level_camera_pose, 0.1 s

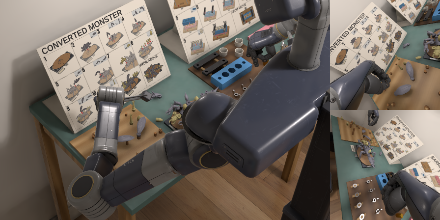R 324 1217 1347, 0 100 0, -99 0 14, 0, tips 21 44 80, 18 47 124, 6 43 74, -10 40 66, -22 39 59. L -136 1237 1110, 1 100 0, 20 -1 -98, 0, tips 15 -42 124, 24 -51 126, 7 -51 125, -10 -41 60, -22 -40 55. Base. Camera 1345, 1 73 68, 100 -1 0
R581804587500600500401500514000t500500500i500500500m500500500r500500500l500500500 L466809527501600500520499402000t500500500i500500500m500500500r500500500l500500500 B500500500

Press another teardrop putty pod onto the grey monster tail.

Rl501500500 L465807524500600500519500402000t501497499i500500499m500500499r500500501l501499500
